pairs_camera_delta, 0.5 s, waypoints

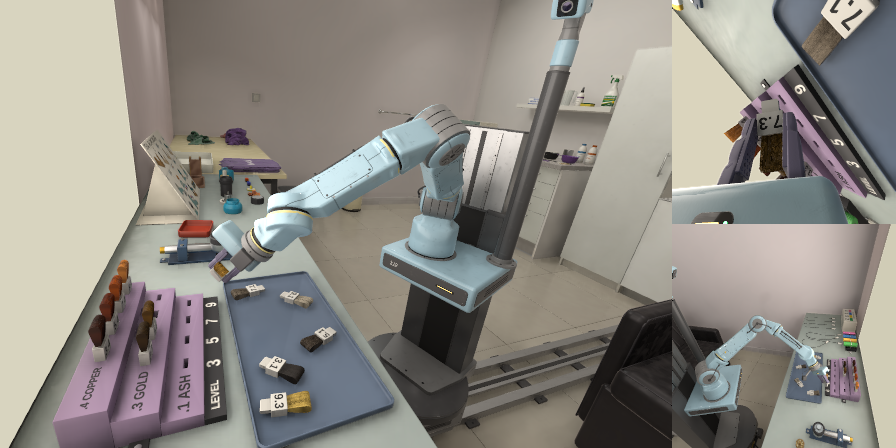R -225 105 664, -72 62 31, 67 74 9, 28. Base. Camera 1215, 9 -93 -35

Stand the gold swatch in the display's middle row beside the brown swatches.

position x=-73 y=+16 z=-83 rotation rx=-44.6 ry=+30.9 rz=+2.6 grip=-8 | base forward=+0 left=+0 turn_left=+0.0
